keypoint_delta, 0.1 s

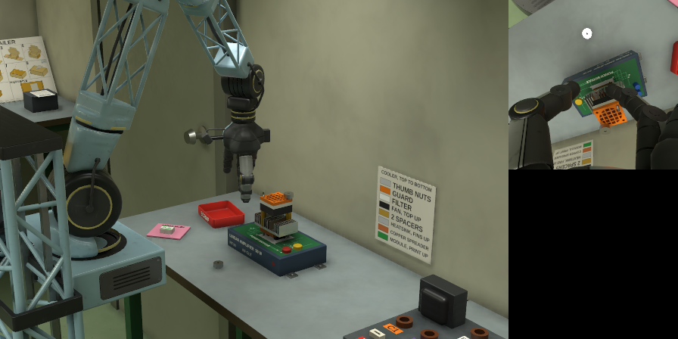R -29 693 1927, 0 100 1, -13 -1 99, 38, tips 0 -32 176, 30 124 157, 0 30 178, -30 125 157. Camera 896, 0 32 95, 100 0 0

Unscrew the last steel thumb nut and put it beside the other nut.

R511499505477500497523500503t500500500i500499501m500500500r500500500
